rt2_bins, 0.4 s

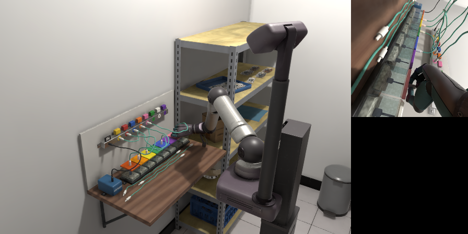R 667 -294 952, 91 -20 -37, 27 95 14, 0, tips 13 36 105, 19 56 108, 7 45 62, -10 44 55, -22 42 51. Base. Camera -328 1153 1854, 51 -76 -41, -83 -56 0

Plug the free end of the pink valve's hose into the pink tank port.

0 129 128 132 128 128 128 255 128 128 128 128 128 128 128 128 128 128 128 128 128 128 128 128 128 128
